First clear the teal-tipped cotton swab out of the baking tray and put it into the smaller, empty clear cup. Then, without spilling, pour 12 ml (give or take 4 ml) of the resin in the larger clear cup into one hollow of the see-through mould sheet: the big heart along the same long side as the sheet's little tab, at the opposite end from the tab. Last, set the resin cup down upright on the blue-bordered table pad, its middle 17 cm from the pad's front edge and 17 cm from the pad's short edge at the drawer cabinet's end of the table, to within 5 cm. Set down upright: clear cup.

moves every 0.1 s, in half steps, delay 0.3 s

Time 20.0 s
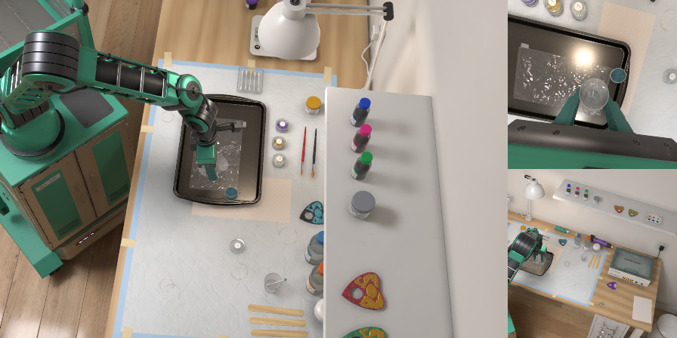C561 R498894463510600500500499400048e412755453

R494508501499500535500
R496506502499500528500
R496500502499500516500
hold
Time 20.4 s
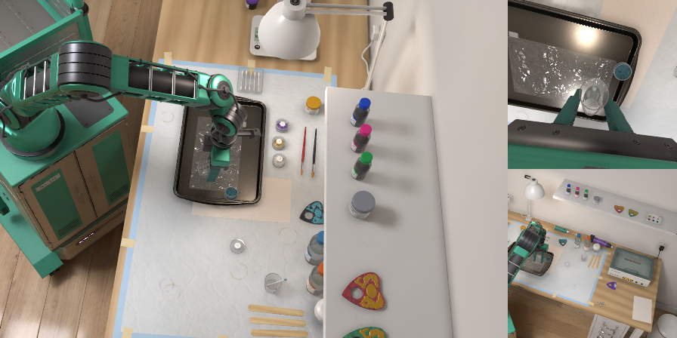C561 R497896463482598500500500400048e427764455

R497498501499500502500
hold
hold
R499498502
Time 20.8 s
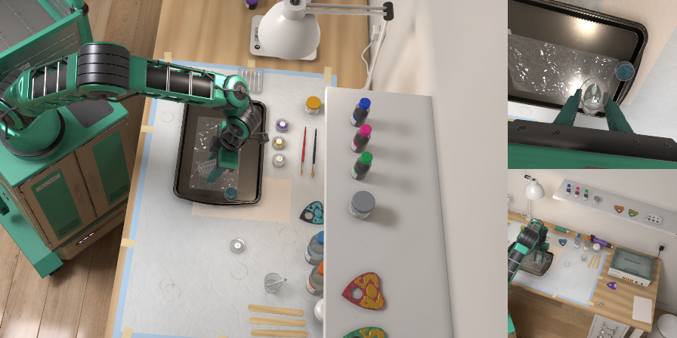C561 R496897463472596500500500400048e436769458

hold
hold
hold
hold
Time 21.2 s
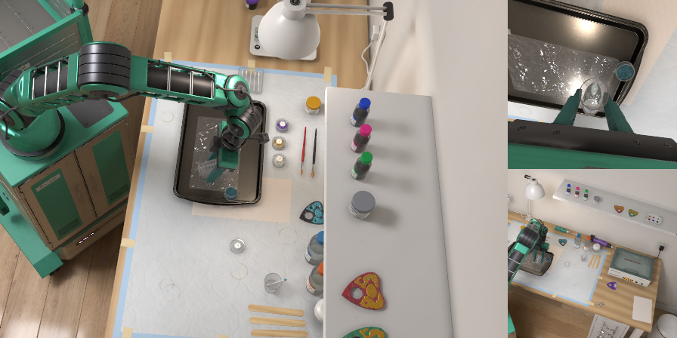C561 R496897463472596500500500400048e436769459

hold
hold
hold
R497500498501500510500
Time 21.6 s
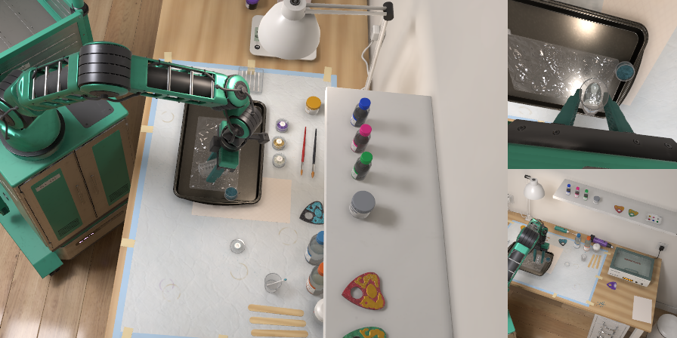C561 R496897463472596500500500400048e436769459

R495500497501500522500
R498498499498500529500
R497490501497500531500
R498488503500500531500
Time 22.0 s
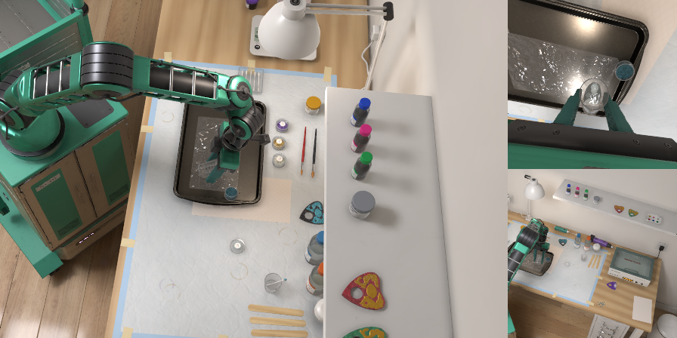C561 R496897463467595500500500400048e438770459

R498486503500500526500
R500490504498498518500
R499492502498498511500
R497496501499500506500
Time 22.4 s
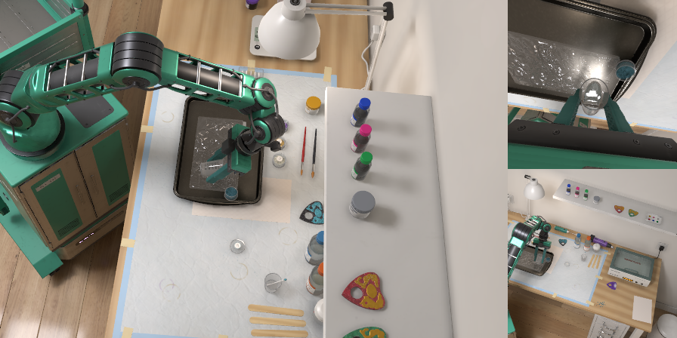C561 R496895462448585501500501400048e451779473

hold
hold
hold
hold
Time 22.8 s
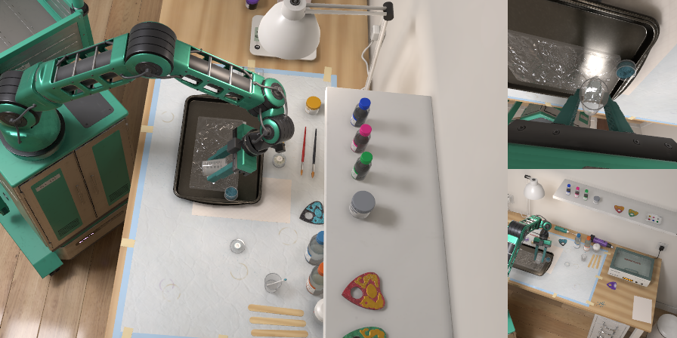C561 R496894463442581499500500400048e458784485

hold
hold
hold
hold
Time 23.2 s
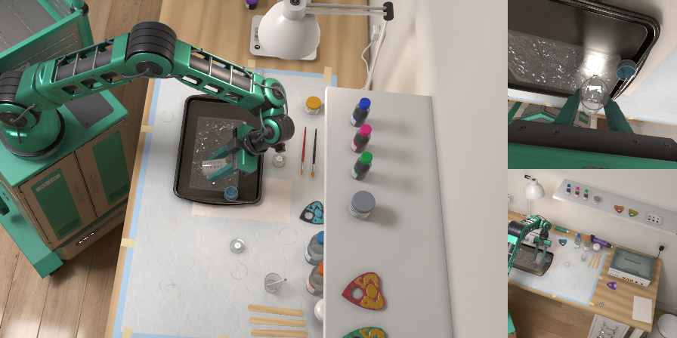C561 R496894463442581499500500400048e458784485

hold
hold
hold
hold
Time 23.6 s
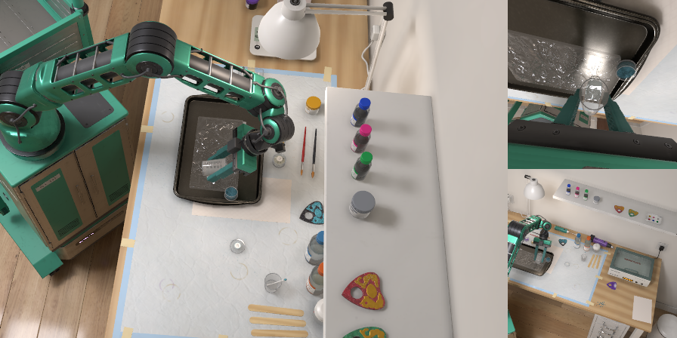C561 R496894463442581499500500400048e458784485

hold
hold
hold
hold
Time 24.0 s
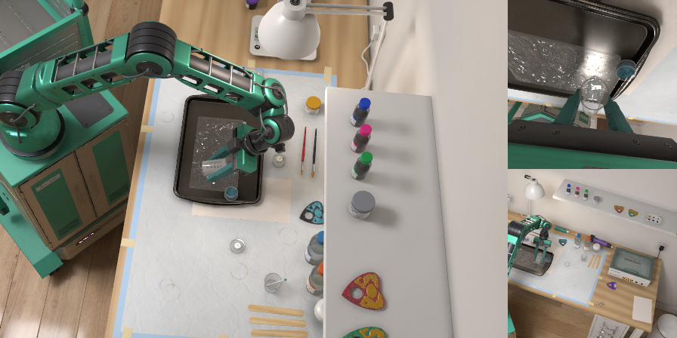C561 R496894463442581499500500400048e458784485

hold
hold
hold
hold
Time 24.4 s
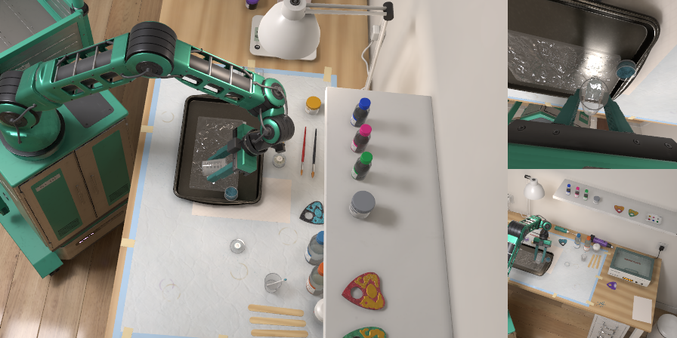C561 R496894463442581499500500400048e458784485

R497500501501500498500
R496504502501500491500
R494508501500500481500
R496512500499500471500
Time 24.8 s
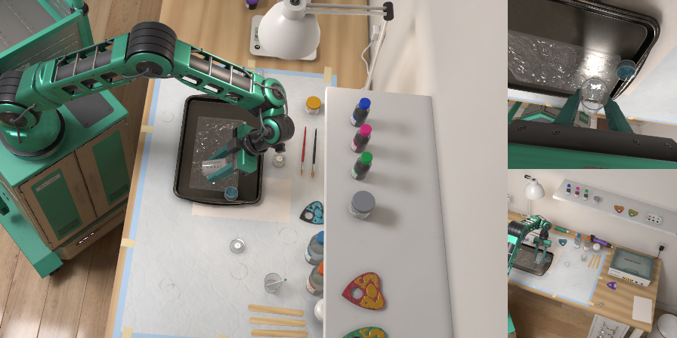C561 R496894463442581499501500400048e458784485

R498512499502500463500
R501504503502500459500
R502496504500502458500
R504492505500502458500
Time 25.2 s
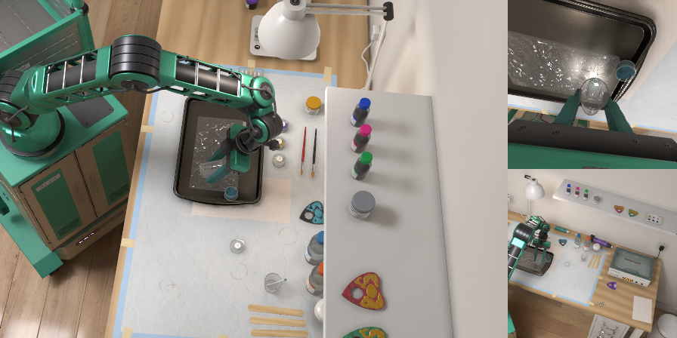C561 R496897462455589499501499400048e451778471

R505492503502500459500
R504488500502500459500
R504484498501500461500
R503482492500500462500
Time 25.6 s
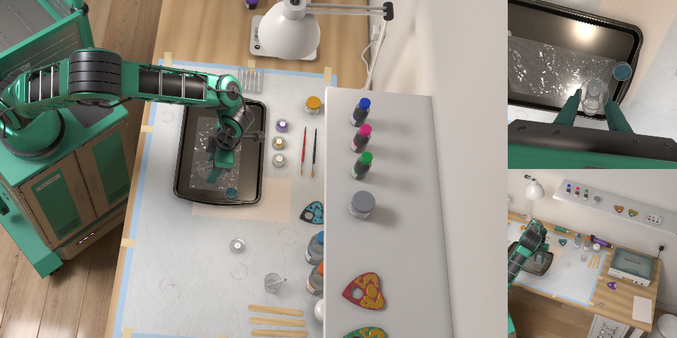C561 R497897462483599499500499400048e432768453

R502482489502500463500
R500482481503502462500
R498482473501506461500
R494486461499510464500
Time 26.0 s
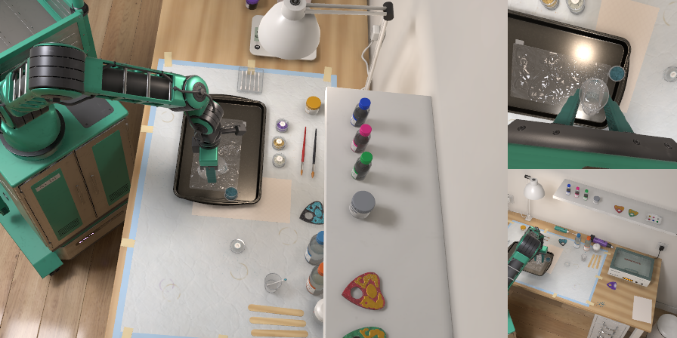C561 R498894461510599499500499400048e415759449

R491488447499512464500
R489488439498514466500
R486486435496514465500e469500478
R487486438496514465500e478506475
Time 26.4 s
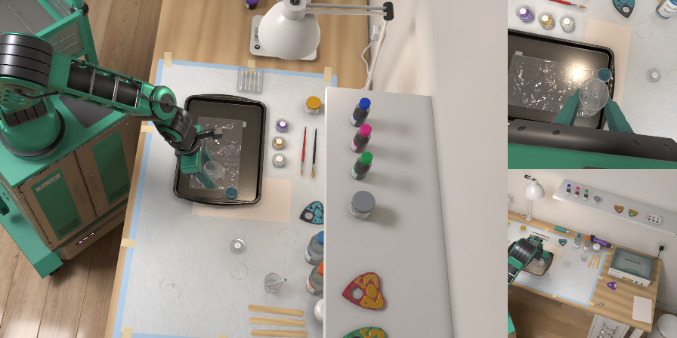C561 R497891454536593498495500400048e400753448

R488486436495514466500
R490488440496514469500
R493488446495512471500
R492490460495508478500
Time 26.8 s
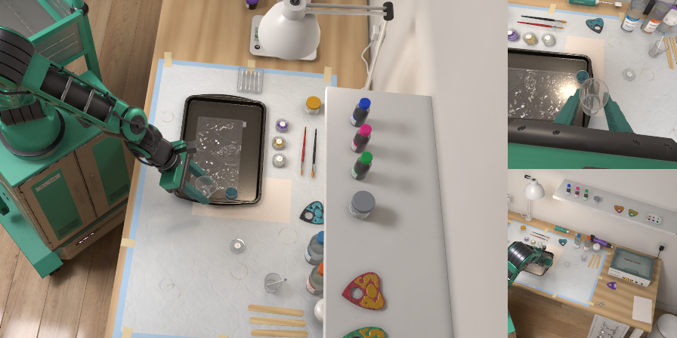C561 R495889441558581491485500401048e390749449

R494492475497506486500
R497494489
hold
hold
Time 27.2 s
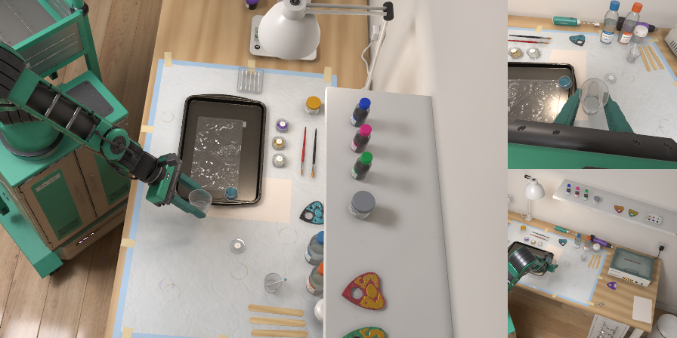C561 R493887430570569484478500403048e385751443

R499496502
hold
hold
hold
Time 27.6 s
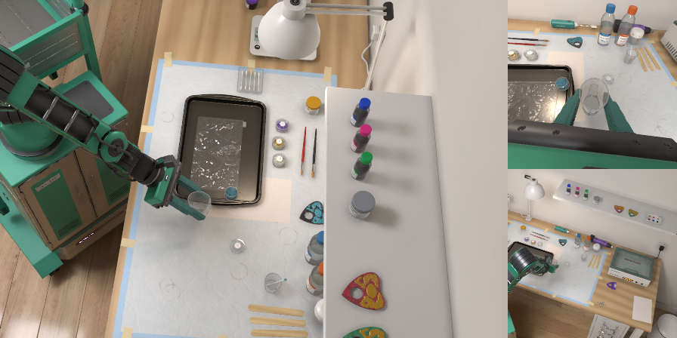C561 R493887429571568483476500403048e385752442

hold
hold
hold
hold
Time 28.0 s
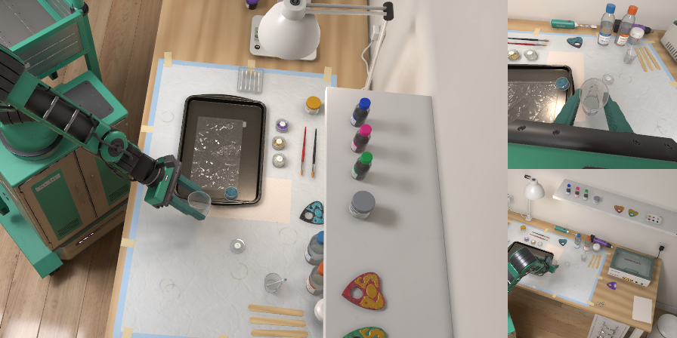C561 R493887429571568483476500403048e385752442

hold
hold
hold
hold
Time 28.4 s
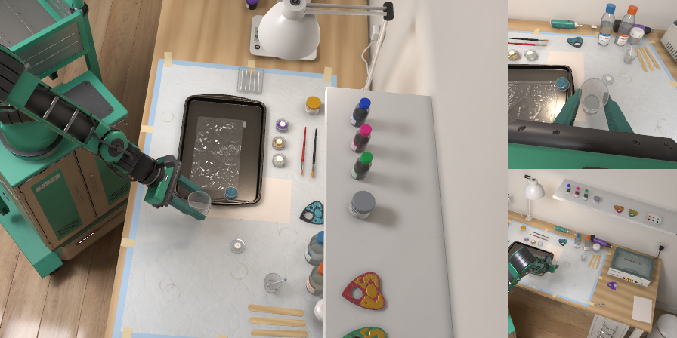C561 R493887429571568483476500403048e385752442

hold
hold
hold
hold
